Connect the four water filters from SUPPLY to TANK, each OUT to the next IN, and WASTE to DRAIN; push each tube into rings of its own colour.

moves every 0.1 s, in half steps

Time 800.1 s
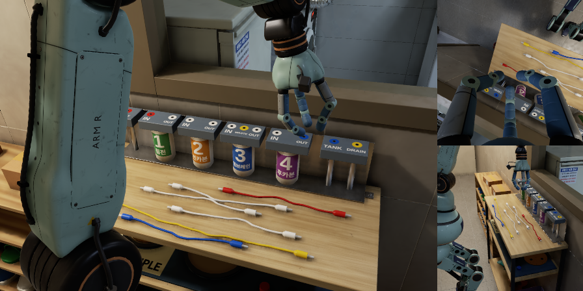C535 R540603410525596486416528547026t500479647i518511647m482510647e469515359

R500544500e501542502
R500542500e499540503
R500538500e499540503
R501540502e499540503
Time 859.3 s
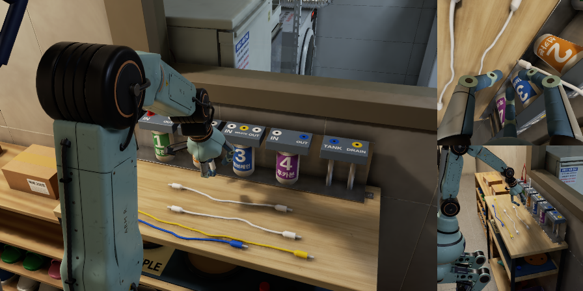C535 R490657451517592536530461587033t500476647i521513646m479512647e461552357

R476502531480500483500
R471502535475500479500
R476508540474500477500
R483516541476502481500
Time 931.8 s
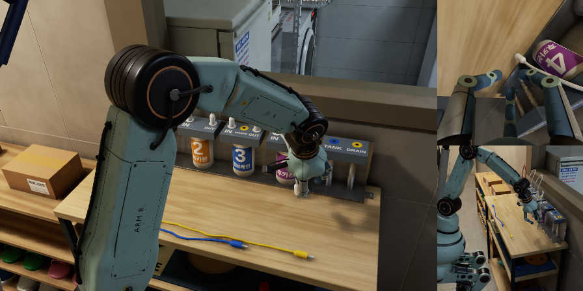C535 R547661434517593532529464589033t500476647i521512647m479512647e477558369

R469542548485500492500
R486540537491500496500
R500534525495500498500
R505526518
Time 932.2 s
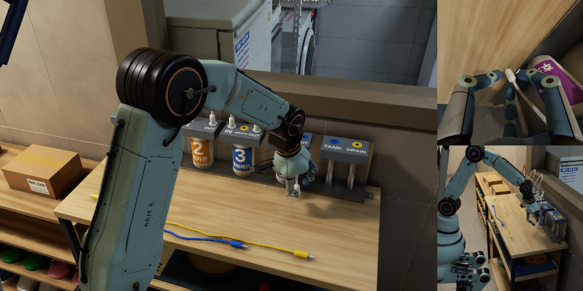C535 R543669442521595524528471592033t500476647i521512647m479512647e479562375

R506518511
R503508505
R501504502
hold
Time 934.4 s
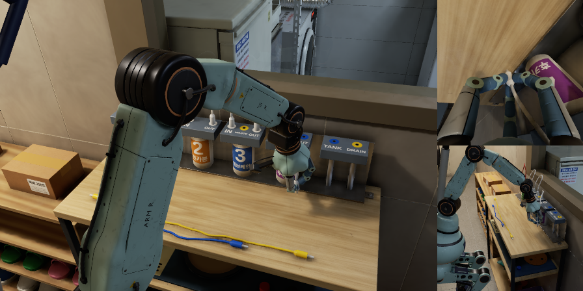C535 R543668442521595524528471592009t500487645i511506645m489506645e479561375

R492476497501502502500
R483448493502502504500
R474424489501500506500
R467408493500500509500
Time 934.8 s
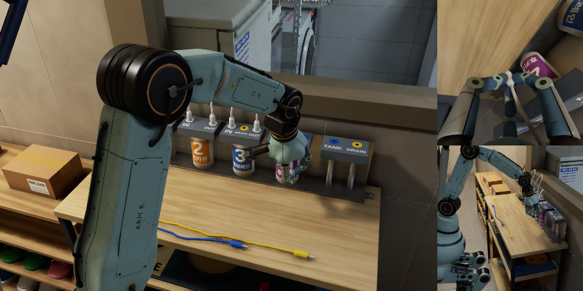C535 R538655441518595524529471591009t500487645i511506645m489506645e474558370

R465400507501502506500
R466398520500502504500
R469408536500500504500
R475418552
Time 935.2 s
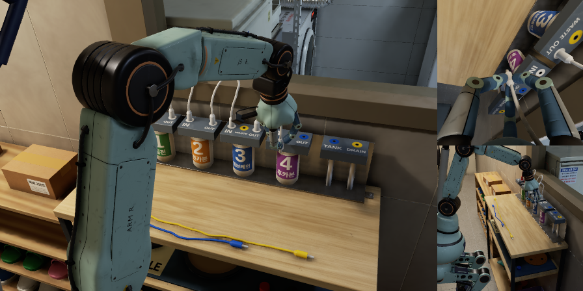C535 R531634447515596525531472591009t500487645i511506645m489506645e469555365

R488448572501500502500
R504482584
R513504577
R512512557
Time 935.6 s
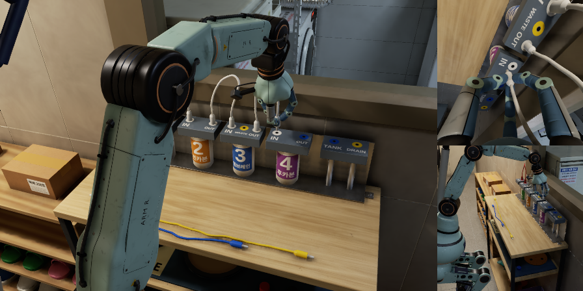C535 R531629462514596524531472591009t500487645i511506645m489506645e474560374

R508512532
R503508514
R503504505
hold
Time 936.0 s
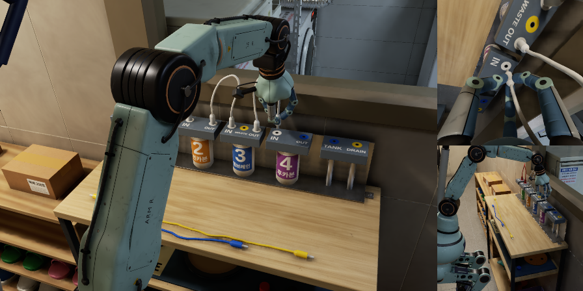C535 R533631466514596525531472591009t500487645i511506645m489506645e476562378

hold
hold
hold
R498508501498500496500i481489488m520490487
R497514504495500496500
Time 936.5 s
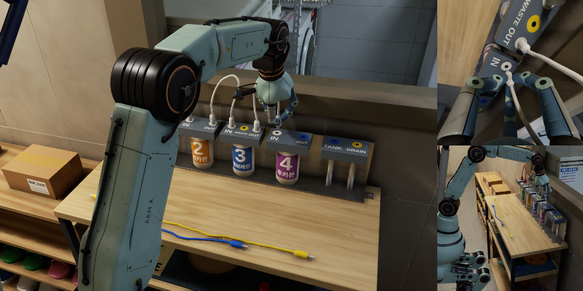C535 R533632466515596524531472591009t500487645i511506645m489506645e476562378

R497514504495500496500
R500514500
R499514498500500500500
R500514500
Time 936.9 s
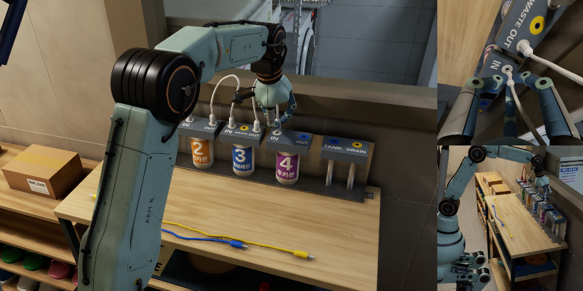C535 R532634466517596523530473591009t500488645i511506645m489507645e476563379

hold
hold
R501510502
R501506502
R501500502
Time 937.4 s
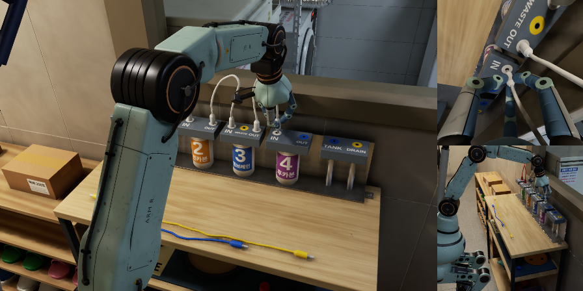C535 R532635466517596523530473591009t500488645i511506645m489507645e476563379

R500492500
R497492499
hold
R497502499
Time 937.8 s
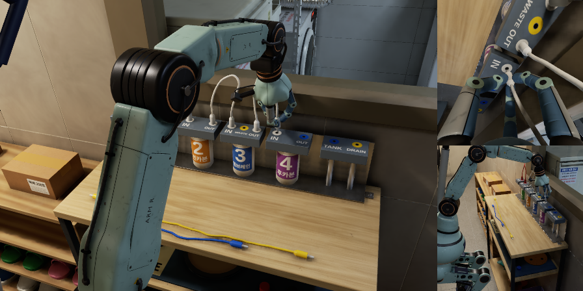C535 R532633466516596523530473591009t500488645i511506645m489507645e476563379

R498510501
R498514501
R500514500
R502510499
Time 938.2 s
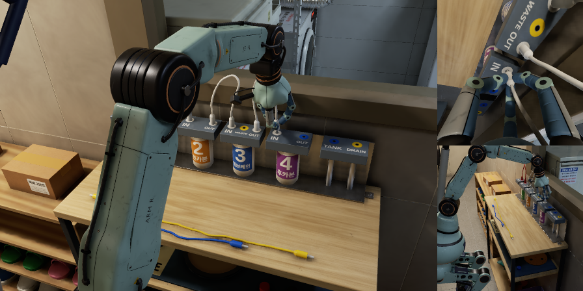C535 R532635466516596523530473591009t500488645i511506645m489507645e476563379

hold
hold
R501514502t500518489i476487483m523486483
R501522502t500527481i467482471m532481471
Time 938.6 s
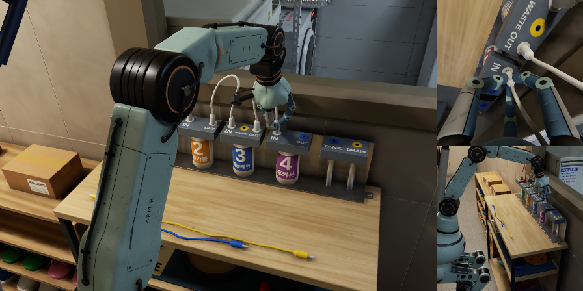C535 R532636466517596523530473591009t500488645i511507645m489507645e476563379

R501526502t500527480i466481469m534480469
R500528500
R501532502t500526482m534480469
R501538502i467479469m534479468
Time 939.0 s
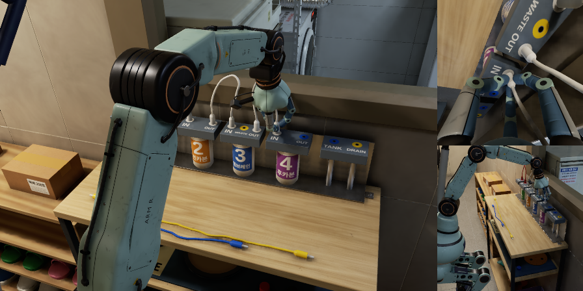C535 R532638466517596524530472591008t500490643i510508644m489508644e476563379

R502544504
R502540504
R500542504
hold
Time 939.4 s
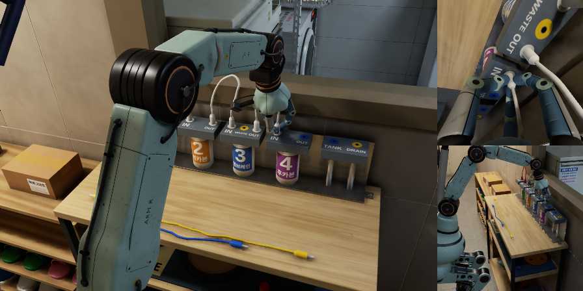C535 R532639466518595524530471591008t500491642i509509643m489508644e476563379

R500540504
hold
R500536504
R500522504
R500506504
R499498503
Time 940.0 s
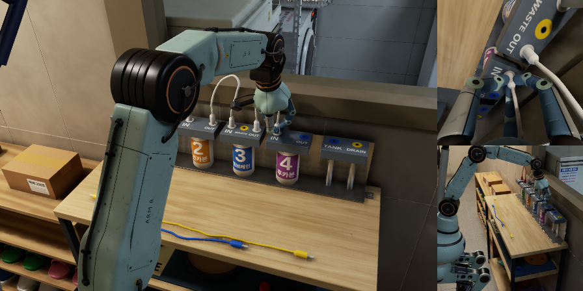C535 R532639466517596523530473591008t500490643i509508643m488507645e476563379

R499494503
R498494501
R498494501
hold
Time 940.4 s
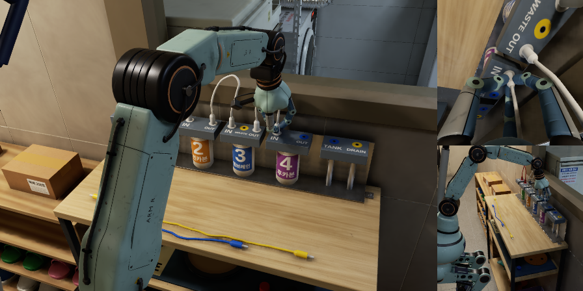C535 R532638466516596522531474592008t500489643i510508644m488506645e476563379

hold
R498498501t500514492i481488488m520489487
R498500501t500500499i499500500m501500500
Rt500498500i502501500m498501500
Rt500497500i502501500m498501500
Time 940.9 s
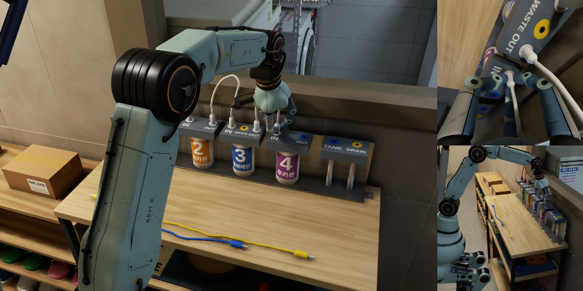C535 R532638466516596523530473591013t500487644i511509644m486507646e476563379

R501498502
R502492499m500500499
R503484492
R502476483
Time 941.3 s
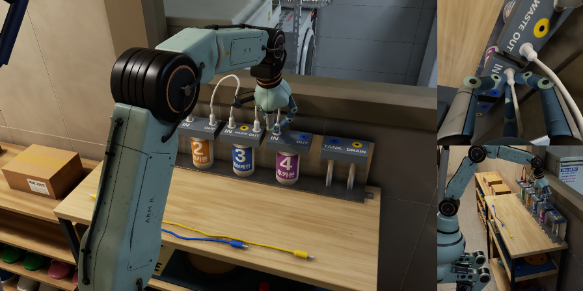C535 R532637465516596522530473591015t500485644i513509645m486508645e476563379

R504466464498496501500i500500499
R503458446497490499500i499499499
R498462424496480500500
R489468406494470501500i495496497m499501500
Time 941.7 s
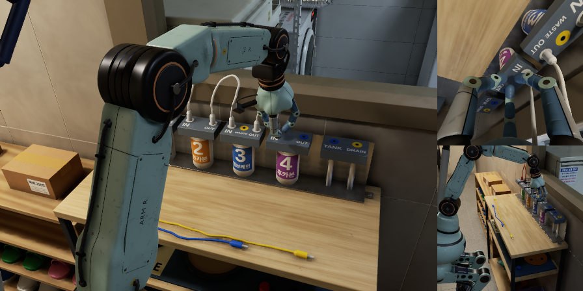C535 R532635453515597517520480596015t500485644i513509644m485508645e473559373

R484478405496466500500t500497501i501499500m498502501
R480480411498466501500t500495502i504501502m497502501
R476480420503468501500t500495502i505502502m497502501
R470484425509466500500i504502502m498501501
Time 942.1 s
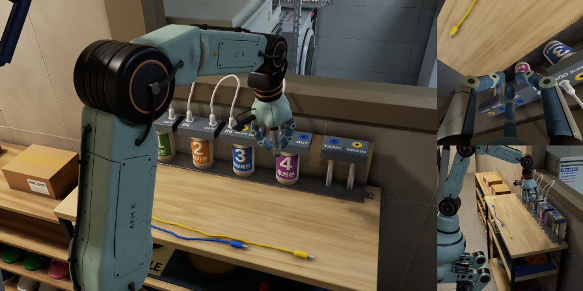C535 R527635436513599510495491599023t500481646i516510645m483510646e468555365

R464504435508466498500t500498501m499501501
R465528460498466496500
R465530464493466495500
R466528461492466493500
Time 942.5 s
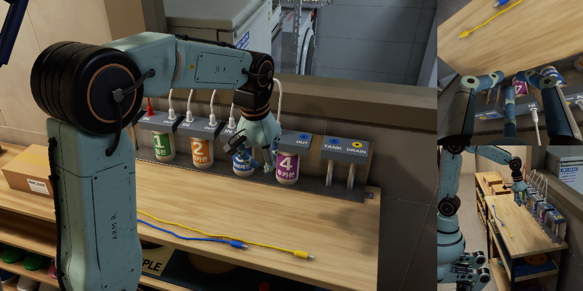C535 R520639427513598511472493596025t500479646i517511646m482510646e460551355

R463528460492466493500
R464526462490468494500
R466524461490468494500
R463526460489466492500
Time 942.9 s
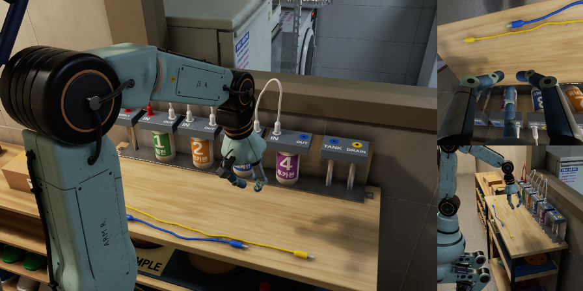C535 R512646417517598508446502584025t500479646i517511646m482510646e455550348

R463526460489466492500
R463526460490466494500
R466526461492468493500
R465526460491468491500
